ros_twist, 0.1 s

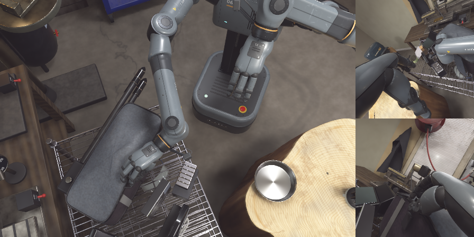R 854 -133 212, 63 -20 -75, 62 -45 65, 16, tips 17 39 125, 25 64 125, 6 79 125, -14 59 121. L 506 75 470, 0 0 -100, -100 0 0, 96, tips 17 13 122, 29 -106 124, 6 -107 125, -18 -107 121. Camera 970 107 1219, -34 -18 -92, -40 92 -3

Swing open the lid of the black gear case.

right_twist: {linear: {x: -0.004, y: -0.004, z: 0.034}, angular: {x: 0.18, y: 0.00, z: 0.00}}
right_gripper: {position: 0.000}
right_thumb: {thumb_x: 0.011, thumb_y: 0.076, thumb_z: -0.034}
right_index: {index_x: -0.005, index_y: -0.045, index_z: -0.015}
right_middle: {middle_x: 0.000, middle_y: -0.030, middle_z: 0.000}
right_ring: {ring_x: 0.000, ring_y: 0.000, ring_z: 0.000}
left_twist: {linear: {x: 0.000, y: 0.000, z: 0.000}, angular: {x: 0.00, y: 0.00, z: 0.00}}
left_gripper: {position: 0.086}
left_thumb: {thumb_x: 0.000, thumb_y: -0.042, thumb_z: 0.001}
left_index: {index_x: -0.005, index_y: 0.043, index_z: 0.001}
left_middle: {middle_x: 0.000, middle_y: 0.048, middle_z: 0.000}
left_ring: {ring_x: 0.005, ring_y: 0.049, ring_z: 0.000}
